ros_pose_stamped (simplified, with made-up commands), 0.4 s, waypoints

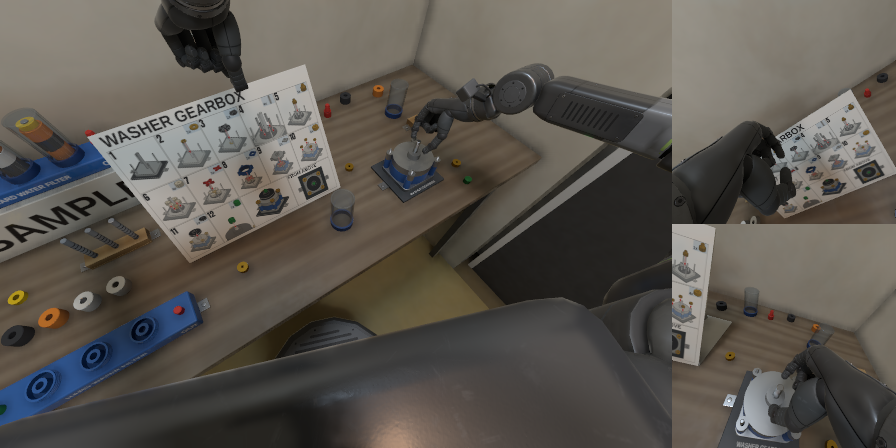R 504 -324 125, -5 34 -94, 99 15 0, 26, tips 15 18 124, 15 75 125, 6 43 74, -10 41 65, -22 39 58. L 458 57 343, 0 -1 -100, -91 -42 0, 6, tips 17 -32 106, 18 -62 108, 6 -44 75, -10 -40 66, -22 -39 59. Base. Head -12 59. Camera 71 -16 566, 48 -11 -87, -21 -98 0
right_pose: {position: {x: 0.5042, y: -0.3240, z: 0.1247}, orientation: {x: -0.643, y: -0.746, z: -0.112, w: 0.131}}
right_gripper: {position: 0.0259}
right_thumb: {thumb_x: 0.0151, thumb_y: 0.0182, thumb_z: 0.1239}
right_index: {index_x: 0.0151, index_y: 0.0749, index_z: 0.1253}
right_middle: {middle_x: 0.0064, middle_y: 0.0433, middle_z: 0.0735}
right_ring: {ring_x: -0.0101, ring_y: 0.0406, ring_z: 0.0647}
right_little: {little_x: -0.0220, little_y: 0.0395, little_z: 0.0577}
left_pose: {position: {x: 0.4577, y: 0.0568, z: 0.3432}, orientation: {x: 0.843, y: -0.538, z: 0.003, w: 0.002}}
left_gripper: {position: 0.0057}
left_thumb: {thumb_x: 0.0173, thumb_y: -0.0323, thumb_z: 0.1065}
left_index: {index_x: 0.0180, index_y: -0.0623, index_z: 0.1078}
left_middle: {middle_x: 0.0063, middle_y: -0.0436, middle_z: 0.0745}
left_ring: {ring_x: -0.0101, ring_y: -0.0401, ring_z: 0.0662}
left_little: {little_x: -0.0217, little_y: -0.0389, little_z: 0.0594}
base: {forward: 0.0000, left: 0.0000, turn_left: 0.000}
head: {pan: -0.208, tilt: 1.027}

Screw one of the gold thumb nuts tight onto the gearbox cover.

right_pose: {position: {x: 0.5046, y: -0.3265, z: 0.1436}, orientation: {x: -0.646, y: -0.743, z: -0.113, w: 0.130}}
right_gripper: {position: 0.0154}
right_thumb: {thumb_x: 0.0156, thumb_y: 0.0242, thumb_z: 0.1236}
right_index: {index_x: 0.0157, index_y: 0.0698, index_z: 0.1248}
right_middle: {middle_x: 0.0064, middle_y: 0.0434, middle_z: 0.0738}
right_ring: {ring_x: -0.0102, ring_y: 0.0406, ring_z: 0.0656}
right_little: {little_x: -0.0217, little_y: 0.0395, little_z: 0.0580}
left_pose: {position: {x: 0.4577, y: 0.0569, z: 0.3432}, orientation: {x: 0.843, y: -0.538, z: 0.003, w: 0.002}}
left_gripper: {position: 0.0056}
left_thumb: {thumb_x: 0.0173, thumb_y: -0.0321, thumb_z: 0.1066}
left_index: {index_x: 0.0180, index_y: -0.0624, index_z: 0.1078}
left_middle: {middle_x: 0.0063, middle_y: -0.0433, middle_z: 0.0741}
left_ring: {ring_x: -0.0101, ring_y: -0.0402, ring_z: 0.0664}
left_little: {little_x: -0.0208, little_y: -0.0388, little_z: 0.0593}
base: {forward: 0.0003, left: -0.0006, turn_left: 0.000}
head: {pan: -0.207, tilt: 1.023}
